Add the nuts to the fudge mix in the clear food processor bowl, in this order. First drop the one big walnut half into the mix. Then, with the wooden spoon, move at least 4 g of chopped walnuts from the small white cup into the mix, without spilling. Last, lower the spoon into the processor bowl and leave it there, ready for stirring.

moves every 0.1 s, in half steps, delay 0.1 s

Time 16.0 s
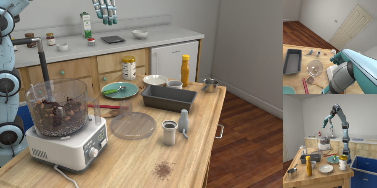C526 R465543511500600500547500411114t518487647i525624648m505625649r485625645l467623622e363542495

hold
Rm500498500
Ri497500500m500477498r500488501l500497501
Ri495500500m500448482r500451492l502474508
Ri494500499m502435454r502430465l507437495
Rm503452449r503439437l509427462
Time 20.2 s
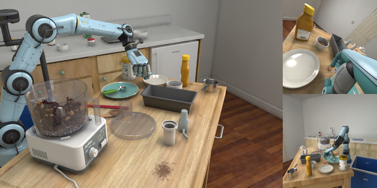C526 R499633564500600500558500419026t520525628i520586629m507552589r488548579l474546571e393556522

R507500478500536500500
R508500475500542500500
R510502473498544500500
R509500471498546500500
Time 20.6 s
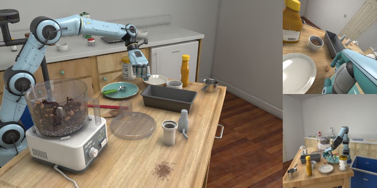C526 R500633561500600500543500410026t520525628i520586629m507552589r488548579l474546571e396558524

R511502470500546502500
R511500470500548500500
R511500470500546500500
R508500473498546500500
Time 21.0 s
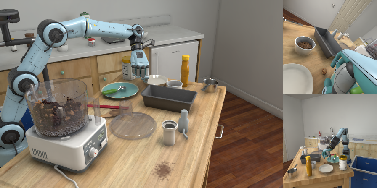C526 R502633556500600500518500402026t520525628i520586629m507552589r488548579l474546571e402561525

R508502473499542502500
R507502480500534502500
R506502484500526500500
R503500489500516500500
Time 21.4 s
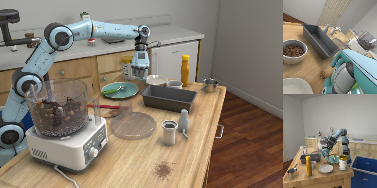C526 R503633553500600500496500400026t520525628i520586629m507552589r488548579l474546571e408565526

hold
hold
hold
hold
R500510498500504500500
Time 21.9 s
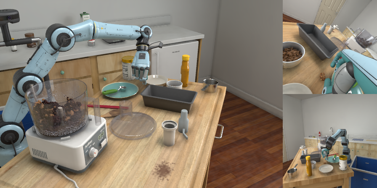C526 R504633551500600500491500400026t520525628i520586629m507552589r488548579l474546571e410566526

R500522498500510500500
R500540494500518500500
R502554493500522500500
R502560493500520500500
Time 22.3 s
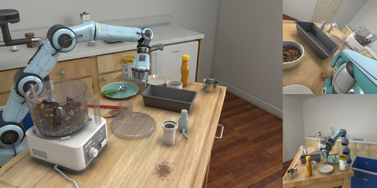C526 R504637551500600500485500401026t520525628i520586629m507552589r488548579l474546571e411567526

R500562494500514500500
R499554496
R500542498
R500526500
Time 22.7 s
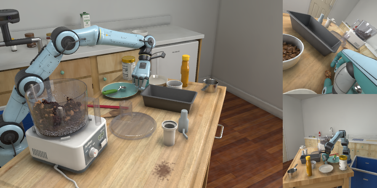C526 R504648550500600500477500403026t520525628i520586629m507552589r488548579l474546571e414570527

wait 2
Ri500500501
Rt499500500
hold
Rt500504500i500497501
R500504500t500505500i500496501
Rt501505500
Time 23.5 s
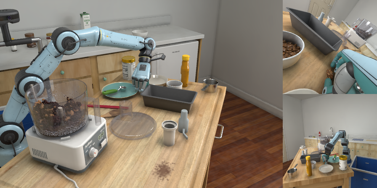C526 R504649550500600500477500403024t520527628i520585629m507552589r488548579l474546571e415571527

Ri500496501
Ri500495501
Rt500502500
Rt500502500i500495501
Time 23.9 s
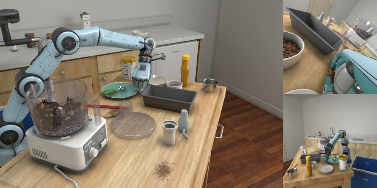C526 R504649550500600500477500403018t520531628i520580629m507552588r488548579l474546571e415571527

Rt500503500i500495500
Rt500503500
Rt500503500i500495500
Rt500499499i500499500
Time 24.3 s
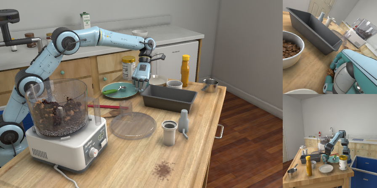C526 R504649550500600500477500403013t520534628i521577629m507552588r488548579l474546571e415571527

Rt500501499i500498499m500500498r500500498l501501498
Ri500497499m500500496r500500496l501500497
Rt500503499l501501497
Ri500497500m500500496r500500496l501500497
